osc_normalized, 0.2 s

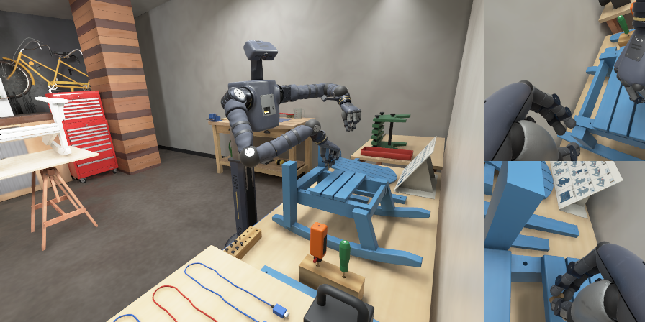R 478 -17 270, 0 0 -100, 50 86 -1, 0, tips 15 38 124, 24 53 126, 6 54 125, -10 40 64, -22 39 57. L 517 138 421, 13 -12 -98, -71 68 -18, 16, tips 15 -31 124, 24 -62 125, 6 -62 125, -10 -40 66, -21 -39 60. Base. Camera 915 -1109 664, -65 70 -30, 75 66 -7

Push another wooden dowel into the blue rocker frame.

[-0.083, 0.260, -0.054, 0.008, -0.011, 0.028, 1.00, 0.000, 0.000, 0.000, 0.000, 0.000, 0.000, 0.000, 0.000, 0.000, 0.000, 0.000, 0.000, 0.000, 0.000, 0.000, 0.000, 0.000, 0.000, 0.000, 0.000, 0.000, 0.66, 0.000, 0.000, 0.000, 0.000, 0.000, 0.000, 0.000, 0.000, 0.000, 0.000, 0.000, 0.000, 0.000, 0.000, 0.000, 0.000, 0.000, 0.000]
